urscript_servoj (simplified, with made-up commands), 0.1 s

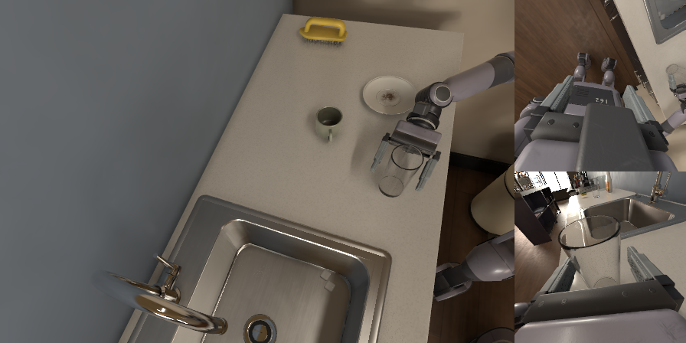R joints 99 129 -99 127 147 -39 113, 335 -408 993, 80 54 -27, 57 -82 1, 94. L joints 164 -14 -141 47 0 111 -139, 342 -3 1256, 0 0 -100, 0 -100 0, 94. Torso joints 290. Camera 680 -204 1651, -8 -49 -87, -90 40 -14
right: servoj([1.7257, 2.2450, -1.7228, 2.2203, 2.5645, -0.6831, 1.9705])
right: rq_move(0)
left: servoj([2.8613, -0.2421, -2.4673, 0.8287, 0.0083, 1.9431, -2.4275])
left: rq_move(0)
set_torso([0.290])

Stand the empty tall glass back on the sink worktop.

right: servoj([1.7288, 2.3212, -1.6562, 2.1928, 2.5991, -0.8027, 1.9671])
